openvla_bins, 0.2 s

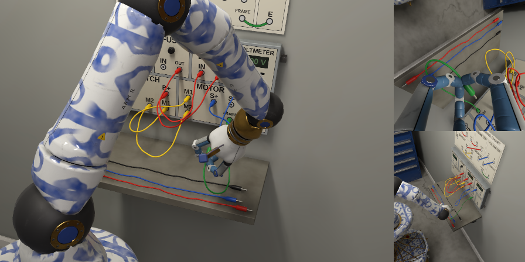R 26 79 925, -42 48 77, -17 -87 46, 0, tips 0 0 132, 9 6 132, -10 6 132. Base. Camera 1456, 5 -88 -47

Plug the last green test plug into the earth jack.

156 122 124 130 135 156 0 128 128 128 128 127 127 129 127 128 128 128 128
